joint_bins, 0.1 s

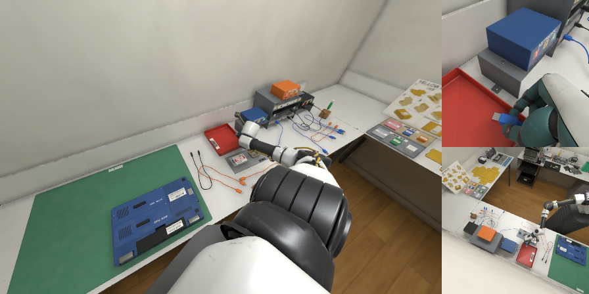R joints -14 55 81 17 -48 117, 387 -655 107, 50 7 -86, -3 -99 -10, 3, tips 16 34 125, 16 59 126, 7 45 62, -10 43 56, -22 42 51. Torso joints 448. Base. Head -50 48. Camera 44 -57 749, 43 -51 -74, -76 -64 0

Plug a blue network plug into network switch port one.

128 128 129 128 127 129 0 128 128 128 128 128 128 128 128 128 128 128 128 128 128 128 128 128 127 128 128 128
